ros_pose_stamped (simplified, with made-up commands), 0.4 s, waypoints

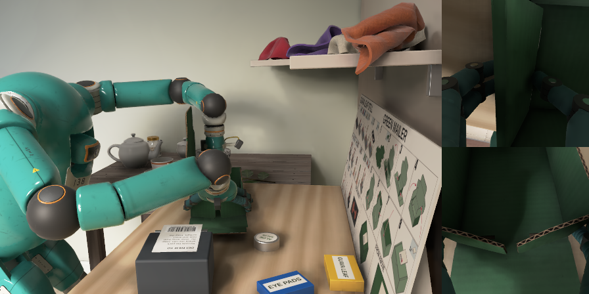R 539 -135 841, -1 77 -64, 100 3 2, 126, tips 0 -84 140, 12 77 145, -12 71 145. L 521 60 842, 0 3 -100, 4 -100 -3, 32, tips 0 26 146, 12 -23 147, -12 -23 147. Base. Camera 595 -1070 1192, -5 98 -21, 100 4 -4
right_pose: {position: {x: 0.5394, y: -0.1347, z: 0.8407}, orientation: {x: -0.629, y: -0.651, z: -0.302, w: 0.299}}
right_gripper: {position: 0.1261}
right_thumb: {thumb_x: 0.0000, thumb_y: -0.0836, thumb_z: 0.1405}
right_index: {index_x: 0.0115, index_y: 0.0774, index_z: 0.1450}
right_middle: {middle_x: -0.0115, middle_y: 0.0711, middle_z: 0.1445}
left_pose: {position: {x: 0.5212, y: 0.0604, z: 0.8422}, orientation: {x: -1.000, y: -0.022, z: 0.001, w: 0.017}}
left_gripper: {position: 0.0319}
left_thumb: {thumb_x: 0.0000, thumb_y: 0.0261, thumb_z: 0.1462}
left_index: {index_x: 0.0115, index_y: -0.0230, index_z: 0.1470}
left_middle: {middle_x: -0.0115, middle_y: -0.0229, middle_z: 0.1468}
base: {forward: 0.0000, left: 0.0000, turn_left: 0.000}

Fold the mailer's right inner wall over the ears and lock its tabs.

right_pose: {position: {x: 0.5396, y: -0.1345, z: 0.8402}, orientation: {x: -0.629, y: -0.651, z: -0.303, w: 0.298}}
right_gripper: {position: 0.1255}
right_thumb: {thumb_x: 0.0000, thumb_y: -0.0769, thumb_z: 0.1437}
right_index: {index_x: 0.0115, index_y: 0.0736, index_z: 0.1465}
right_middle: {middle_x: -0.0115, middle_y: 0.0614, middle_z: 0.1473}
left_pose: {position: {x: 0.5208, y: 0.0661, z: 0.8405}, orientation: {x: -1.000, y: -0.022, z: 0.002, w: 0.018}}
left_gripper: {position: 0.0234}
left_thumb: {thumb_x: 0.0000, thumb_y: 0.0244, thumb_z: 0.1457}
left_index: {index_x: 0.0115, index_y: -0.0148, index_z: 0.1466}
left_middle: {middle_x: -0.0115, middle_y: -0.0151, middle_z: 0.1464}
base: {forward: 0.0001, left: -0.0002, turn_left: 0.000}
